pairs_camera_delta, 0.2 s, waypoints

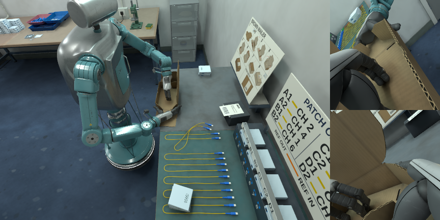R 13 -27 1106, 7 -64 77, 100 4 -6, 96, tips 8 -31 112, 26 132 109, 4 127 120. L 22 -97 1187, 15 68 72, -6 -72 69, 57, tips 12 -7 124, 20 -78 125, 4 -81 125. Base. Camera 1621, -7 -68 -73

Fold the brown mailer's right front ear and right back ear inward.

R: position x=+5 y=+2 z=+4 rotation rx=+2.4 ry=+0.0 rz=-1.7 grip=-1 thumb thumb_x=+0 thumb_y=+1 thumb_z=+1 index index_x=-3 index_y=+5 index_z=-5 middle middle_x=+0 middle_y=+1 middle_z=+0 | L: position x=+1 y=+1 z=+6 rotation rx=+1.0 ry=+0.3 rz=+1.3 grip=-41 thumb thumb_x=+5 thumb_y=-33 thumb_z=-5 index index_x=+0 index_y=+10 index_z=-1 middle middle_x=+0 middle_y=+9 middle_z=-2 | base forward=+0 left=+0 turn_left=+0.0
